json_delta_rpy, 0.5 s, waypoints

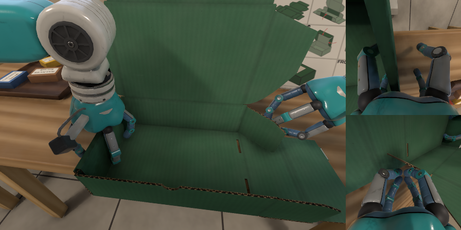R 424 -163 809, 8 67 -74, 75 45 49, 10, tips 0 -12 123, 10 0 122, 0 12 123, -12 0 123. L 357 172 780, 1 15 -99, -69 72 10, 76, tips 0 44 123, 44 0 123, 0 -45 123, -44 0 123. Base. Head 7 42. Camera 157 9 1050, 74 9 -67, 12 -99 0

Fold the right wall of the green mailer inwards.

{"right": {"position": {"x": -38.6, "y": 79.5, "z": -0.7}, "rotation": {"roll": 0.3, "pitch": 0.4, "yaw": -13.6}, "grip": 0.09, "thumb": {"thumb_x": 0.0, "thumb_y": -0.5, "thumb_z": 0.3}, "index": {"index_x": 5.6, "index_y": 0.0, "index_z": 1.7}, "middle": {"middle_x": 0.0, "middle_y": 1.0, "middle_z": 0.4}, "ring": {"ring_x": -1.4, "ring_y": 0.0, "ring_z": 0.5}}, "left": {"position": {"x": 1.7, "y": 5.3, "z": -11.5}, "rotation": {"roll": 1.9, "pitch": 0.1, "yaw": 0.8}, "grip": 0.64, "thumb": {"thumb_x": 0.0, "thumb_y": 0.5, "thumb_z": 0.3}, "index": {"index_x": -6.0, "index_y": 0.0, "index_z": 1.0}, "middle": {"middle_x": 0.0, "middle_y": -5.0, "middle_z": 2.0}}}
